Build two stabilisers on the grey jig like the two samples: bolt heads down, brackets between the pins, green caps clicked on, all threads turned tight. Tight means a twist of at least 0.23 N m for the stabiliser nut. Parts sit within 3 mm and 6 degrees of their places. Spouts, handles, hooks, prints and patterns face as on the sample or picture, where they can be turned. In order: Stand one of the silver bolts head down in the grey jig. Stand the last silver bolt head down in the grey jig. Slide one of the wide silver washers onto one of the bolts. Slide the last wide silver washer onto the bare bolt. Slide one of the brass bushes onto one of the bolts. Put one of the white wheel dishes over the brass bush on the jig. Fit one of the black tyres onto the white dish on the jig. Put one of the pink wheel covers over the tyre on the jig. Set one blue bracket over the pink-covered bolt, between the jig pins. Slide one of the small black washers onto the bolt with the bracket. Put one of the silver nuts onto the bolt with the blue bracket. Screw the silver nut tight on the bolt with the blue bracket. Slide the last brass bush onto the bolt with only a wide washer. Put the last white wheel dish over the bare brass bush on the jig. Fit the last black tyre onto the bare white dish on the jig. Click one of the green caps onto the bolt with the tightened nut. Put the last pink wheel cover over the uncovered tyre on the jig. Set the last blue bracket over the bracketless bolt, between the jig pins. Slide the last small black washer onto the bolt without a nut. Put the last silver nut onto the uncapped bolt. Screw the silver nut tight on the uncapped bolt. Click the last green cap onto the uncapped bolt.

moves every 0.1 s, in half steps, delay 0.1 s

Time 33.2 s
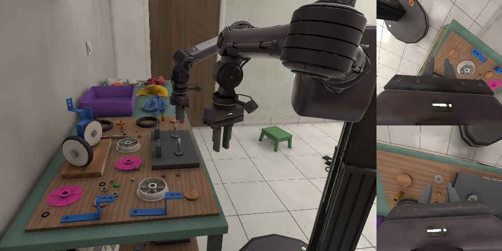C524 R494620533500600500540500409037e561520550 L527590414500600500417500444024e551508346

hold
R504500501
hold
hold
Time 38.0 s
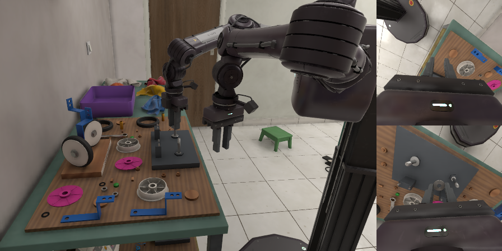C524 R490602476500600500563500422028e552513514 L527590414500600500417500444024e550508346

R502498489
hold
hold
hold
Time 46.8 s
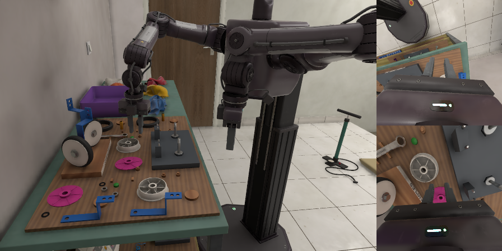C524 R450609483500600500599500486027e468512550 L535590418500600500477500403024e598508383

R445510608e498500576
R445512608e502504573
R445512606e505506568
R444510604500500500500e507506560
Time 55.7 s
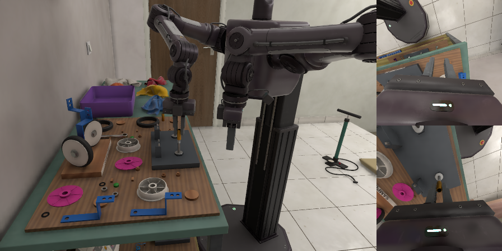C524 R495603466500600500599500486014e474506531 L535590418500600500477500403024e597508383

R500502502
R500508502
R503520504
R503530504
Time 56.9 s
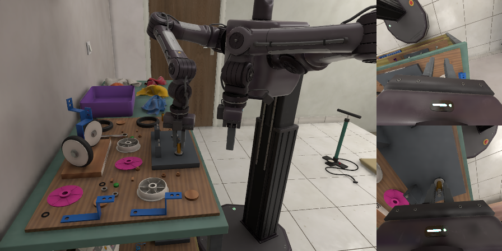C524 R495617466500600500599500486026e474513527 L535590418500600500477500403024e597508383

hold
R503498504
hold
hold
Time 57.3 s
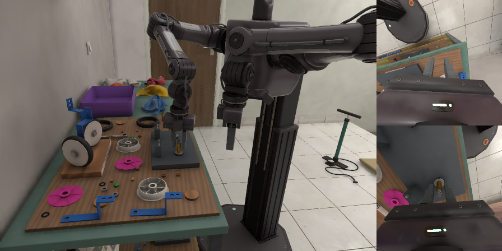C524 R495617466500600500599500486026e474513527 L535590418500600500477500403024e597508383

hold
R500494502 L498500502500500500540
R500486502 L490504502500502500540
R501470504 L472512501500504500540
R501452504 L451522501500504500540
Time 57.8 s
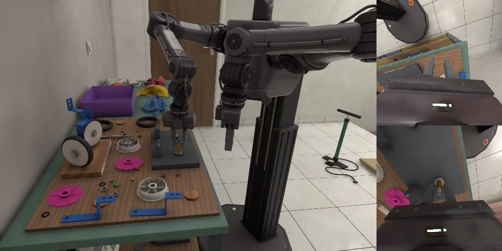C524 R495614466499600500599501486026e474511528 L532592418500600500475500403024e594507383

R498442511 L425534500498506500540
R494442523 L404544498498510500540e395484514
R486450554 L394550498500512500540e388492521
R481458585 L388552499500512502538e386506530
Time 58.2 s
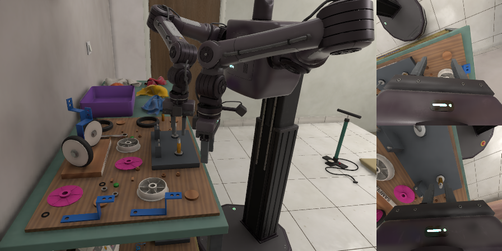C524 R494602471499600500599501486026e473504537 L512601417501600500469500405076e572504386

R476468610e486478610 L388552499500512502500e391516535
R472476623e493484625 L390550498500512502500
R473478625e503492632 L400544499498510502500
R473480625e515498634 L414538498498508502500
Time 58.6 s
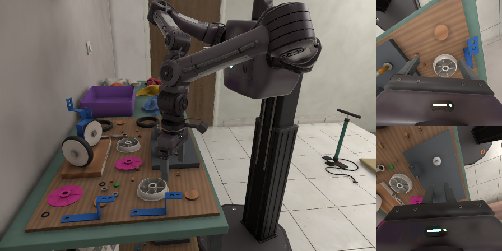C524 R487596497499600500599500486026e471501564 L487613416501600500461500408099e550509395

R473482625e528508637 L435530498500506502500
R472482623e541518639 L455520498500504502500
R475482613e548526623 L475510499
R478484598e550530601 L489502498498502502500e487516507
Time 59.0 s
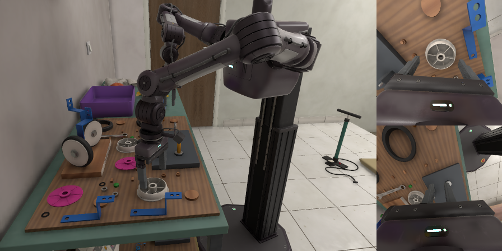C524 R481592523500600499599500486026e481504595 L476618416500600500457500410099e541513401

R484488576502500500500
R488490553 L502500498500500500500
R491494530
R496496513
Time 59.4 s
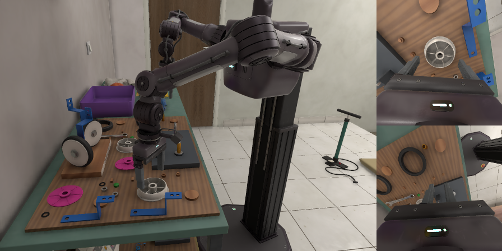C524 R478590536500600499599500486026e489510608 L476618416500600500457500410099e540514401

hold
hold
hold
hold
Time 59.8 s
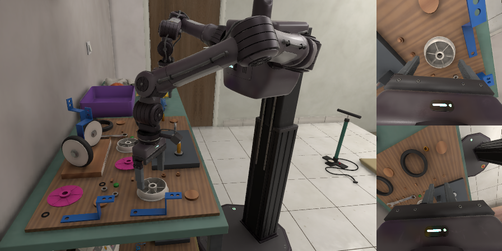C524 R478590537500600500599500486026e489510608 L476618416500600500457500410099e540514401

L504498499
R504500497 L506498497
hold
hold
hold
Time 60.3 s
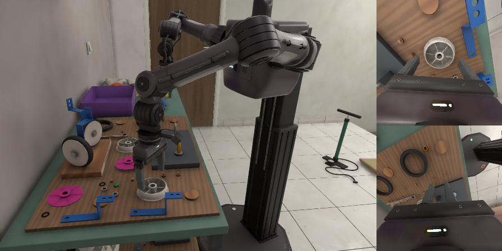C524 R478590536500600500599500486026e488510608 L476618416500600500457500410099e541514401

hold
L502502500
L504508499
L506522497
L506532497502500502500
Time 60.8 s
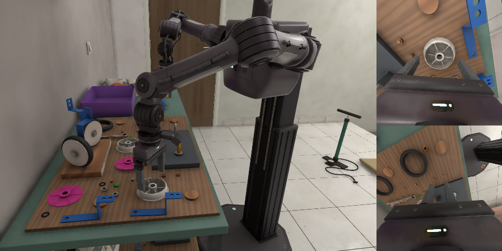C524 R478590536500600500599500486026e488510608 L476621416500600500457500410099e540515401

L504534497
L504532497
L502520500
L502510502
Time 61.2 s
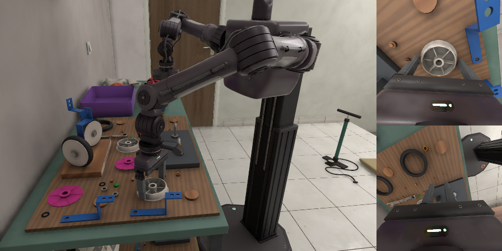C524 R478590536500600500599500486026e488510608 L476628415500600501457501410099e540519401

hold
hold
L502498500500500500483
hold
hold
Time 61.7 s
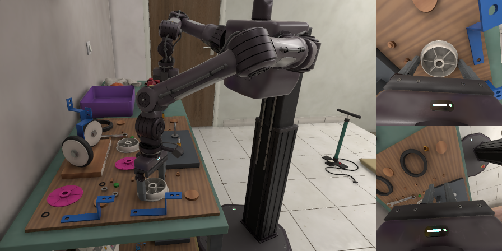C524 R478590536500600500599500486026e488510608 L476628415500600501457500410097e539520401

hold
hold
hold
L504498499500500500493
L504498499500500500504
hold
L502498500
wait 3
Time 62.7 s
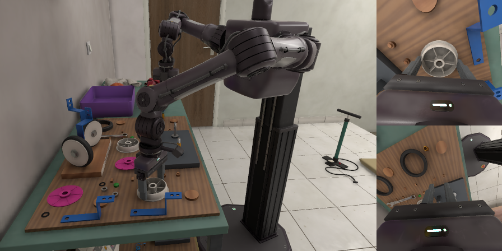C524 R478590536500600500599500486026e488510608 L476628415500600501457501410088e540520401

hold
L502496502
L503490506
L507476517
L510462531
L516446554
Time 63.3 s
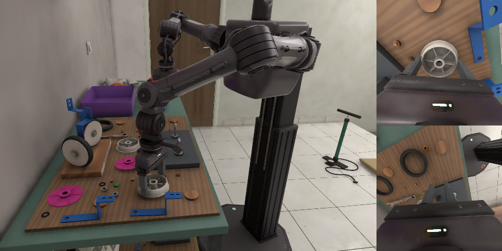C524 R478590536500600500599500486026e488510608 L477623419500600501457500410088e540517400

L520436576e500464508
L523432587e493462516
L523432591e491466518
L522440583500500500500e490470520
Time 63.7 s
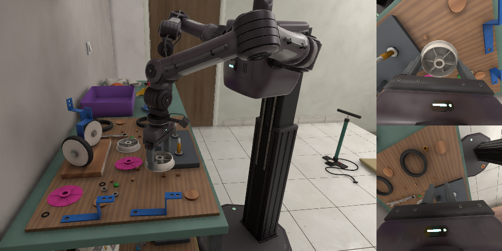C524 R478590536500600500599500486026e488510608 L482609437500600500457500410088e540509402

L520452572
L517466556
L514482540
L508494521
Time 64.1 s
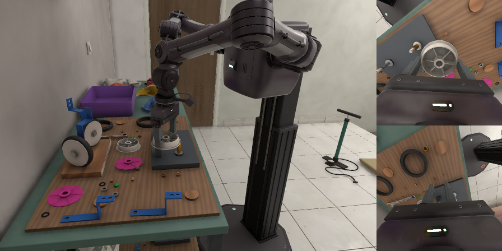C524 R478590536500600500599500486026e488510608 L485602449500600500457500410088e539506405

L503500507
hold
R504498499 L504500499
hold
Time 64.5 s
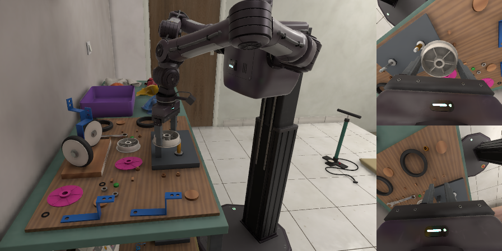C524 R478590536500600500599500486026e488510607 L485602451500600500457500410088e538506406

hold
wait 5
L505498503
L510498510
L521498525
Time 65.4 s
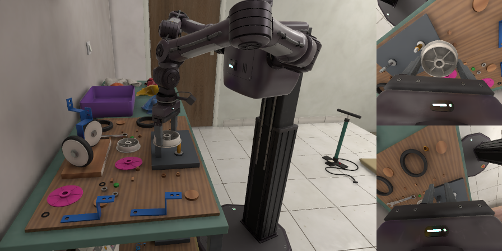C524 R478590536500600500599500486026e488510608 L485602452500600500457500410088e538506406

L530498541
L538500552
L541502553
L529516537
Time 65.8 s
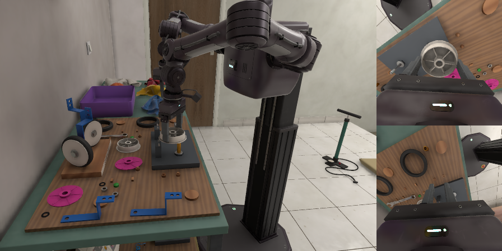C524 R478590536500600500599500486026e488510608 L492602461500600500457500410088e536506408

L518530521e484514513
L509534506e488514510
L504530501
L502524500
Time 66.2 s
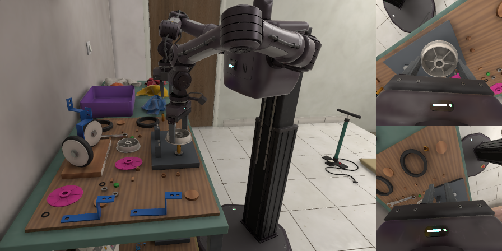C524 R478590536500600500599500486026e488510607 L495608466500600500457500410088e533510410

L502516500
L504510499
L504510499
hold
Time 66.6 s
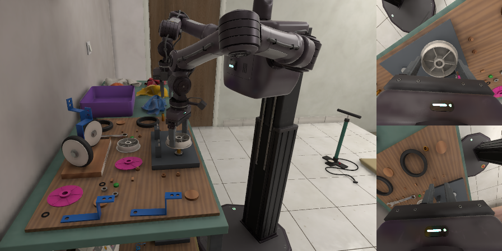C524 R478590536500600500599500486026e488510607 L495611466500600500457500410088e533511410

hold
L502502498
L502496498
L504496499
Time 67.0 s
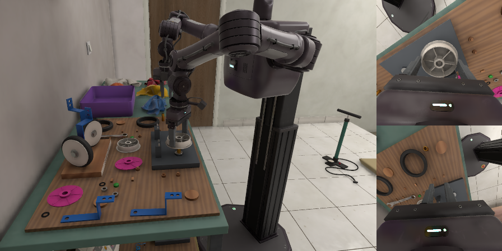C524 R478590536500600500599500486026e488510607 L495611466500600500457500410088e533511410

hold
L504500499
L504504499
L504506499
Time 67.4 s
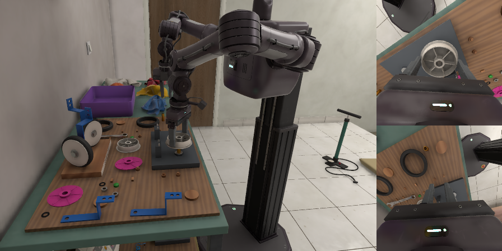C524 R478590536500600500599500486026e488510607 L495611466500600500457500410088e533511410

L502506498
hold
hold
hold
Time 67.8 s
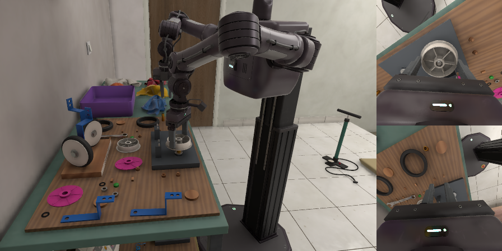C524 R478590536500600500599500486026e488510607 L495612466500600500457500410088e533512410

L504502499
L502508500
L502520500
L504530499
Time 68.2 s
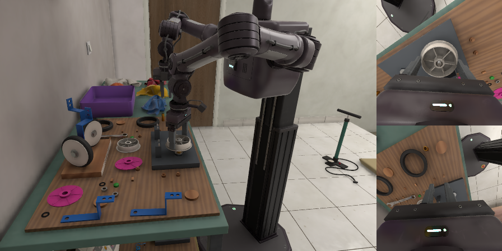C524 R478590536500600500599500486026e488510607 L495614466500600500457500410088e532513410

L504532499
L502526500500500500510
L502518500
L502508500
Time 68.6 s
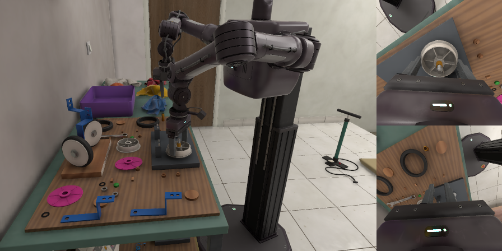C524 R478590536500600500599500486026e488510607 L495620466500600500457500410088e531517411

hold
hold
hold
hold
hold
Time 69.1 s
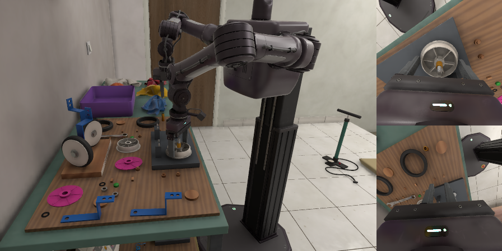C524 R478590536500600500599500486026e488510607 L495621466500600500457500410098e531517411

hold
R500500498 L504494499
R494502499500500500503 L504488499
R477508498 L504474497e504480499
R457516498 L507460493500500500472
R434526496 L520450478
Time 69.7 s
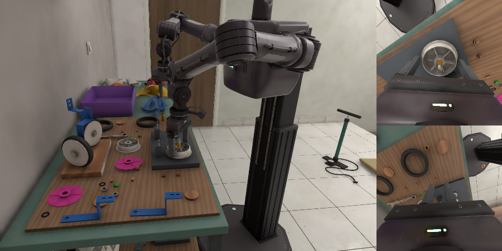C524 R474592536500600500599500486029e487510606 L495617465500600500457500410098e532513410

R415536494 L537446456
R401540492e470494459 L557448434
R395540491e466494451 L572452419
R393540492e463502444 L579458412
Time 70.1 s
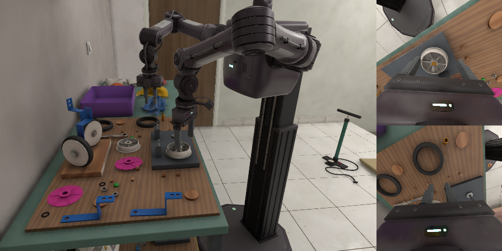C524 R453600535501600500599499486029e481510598 L504605454500600500457500410079e548507397

R391542494e462506438 L579460410
R391542494e463510432 L579462412
R395540493e462524430 L577462414e629492463
R407536495e467536433 L570466420e622492477
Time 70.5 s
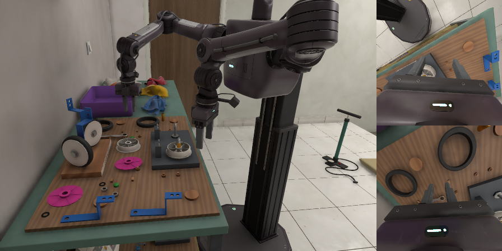C524 R429610534501600500599499486029e473513584 L521597435500600500457500410070e576505385

R422532494 L560470430e605508486
R440524495 L547478448e576518492
R459514498 L534484463
R477506498 L520490478
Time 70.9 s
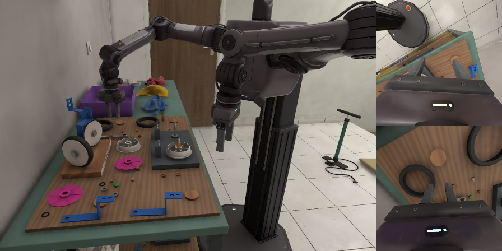C524 R413617533501600500599499486029e468518573 L533591421499600501457500410070e596508383

R492502500 L511496492
R498500502
L502498500
hold
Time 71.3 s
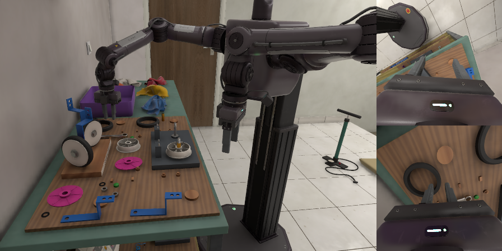C524 R411617533500600500599500486029e468518572 L535590419500600500457500410070e597509383

hold
R502502500
R502508500
R502520502e497526493
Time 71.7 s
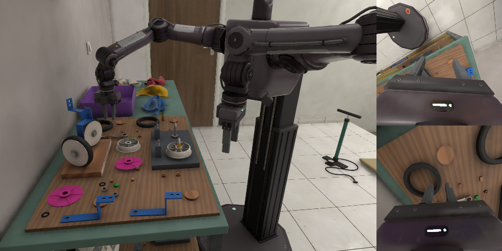C524 R411618533500600500599500486029e468519571 L535590419500600500457500410070e597509383

R502530500
R502534502
R502530500
R502520502
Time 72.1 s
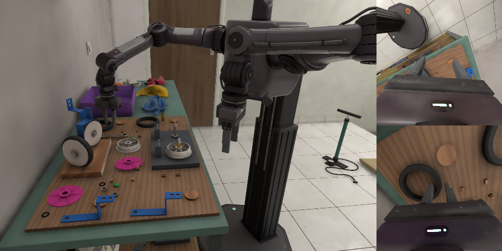C524 R410626533500600500599500486029e468524570 L534590419500600500457500410070e597509383

R502508502
R502500502
hold
R502498500500500500471
hold
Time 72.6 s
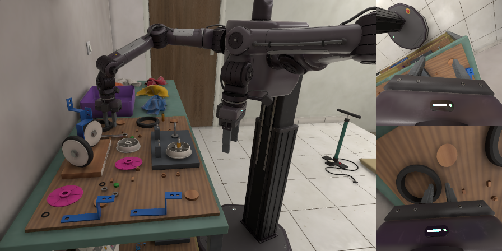C524 R410627533500600500599500486029e467525570 L535590419500600500457500410070e597509383

hold
hold
hold
hold
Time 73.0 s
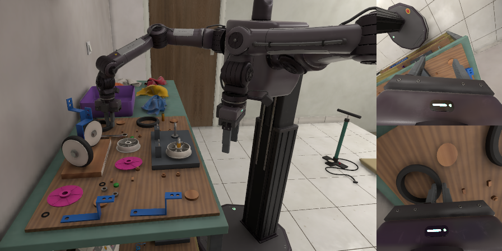C524 R410627533500600500599500486013e467525570 L535590419500600500457500410070e597509383

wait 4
R503498504
hold
hold
hold
R502494500
R504488499
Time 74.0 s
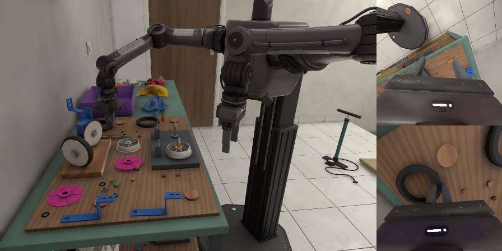C524 R411627533500600500599500486013e467525570 L535590419500600500457500410070e597509383

R509470496
R519454490
R540442474
R564442459500498500500
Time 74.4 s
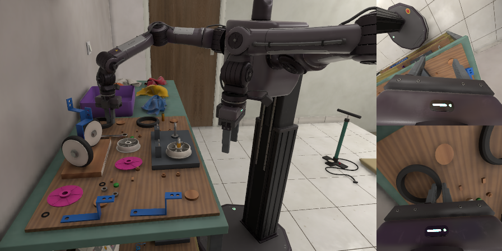C524 R413620531500600500599500486013e469520574 L534590419500600500457500410070e597509383

R585452445500496500500
R596466437500496500500e503482504
R600474434500496500500e501482494
R601478432500496498500e497490482
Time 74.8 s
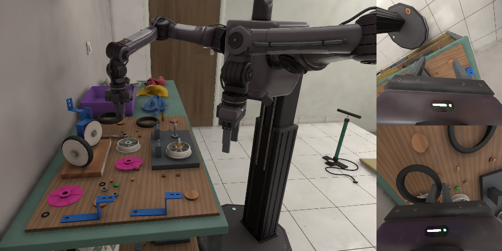C524 R432610518499600500599501488013e470515577 L535590419500600500457500410070e597509383

R601480432500496498500e496480470
R601478432500496500500e496472458
R601478434500496500500e495478454
R601478432500496498500e497470443
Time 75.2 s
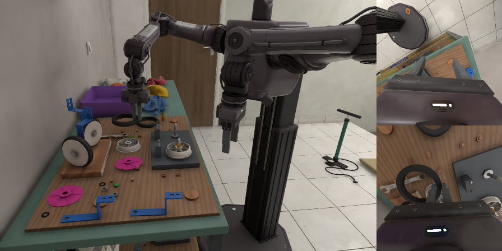C524 R454606503499600500600501491013e469511569 L535590419500600500457500410070e597509383

R601480434500496498500e500470435
R601480434500496500500e501482429
R601480434498496500500e502490426
R601480434498496500500e511480419
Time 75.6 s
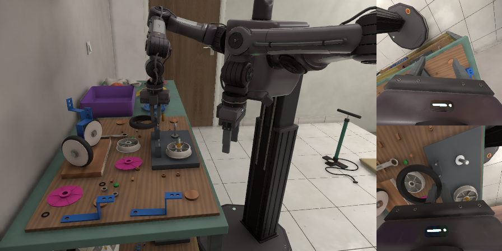C524 R476601487500600500600500494013e469506554 L535590419500600500457500410070e597509383

R600480434500496498500e520472411
R596482437500496498500e524480412
R587490441
R574500451498498500500
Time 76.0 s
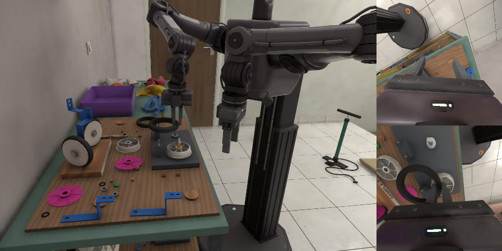C524 R498598472500600500600500497013e474502535 L535590418500600500457500410070e597509383

R553510468
R533516482500498500500
R517514493
R504506499
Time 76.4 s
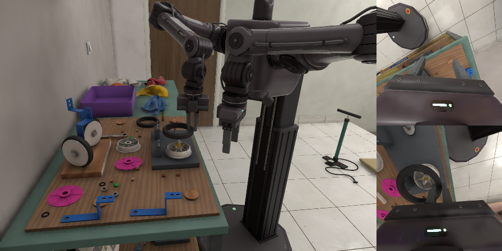C524 R508600465500600500600500499013e477504526 L535590418500600500457500410070e597509383

R500502502
R501500504
hold
hold
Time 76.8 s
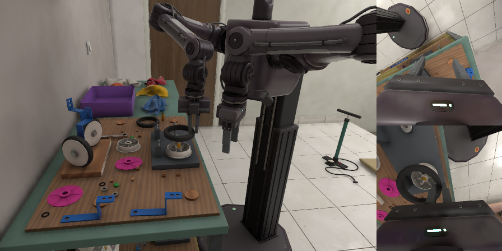C524 R508601465500600500600500499013e477504526 L535590418500600500457500410070e597509383

hold
hold
hold
R499498504
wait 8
R500504502
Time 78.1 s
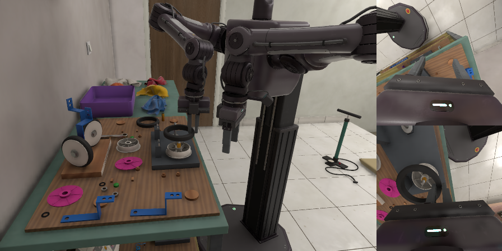C524 R508601465500600500600500499013e477504526 L535590418500600500457500410070e597509383

R498510502
R499522504
R501534504
R500540502e500520488
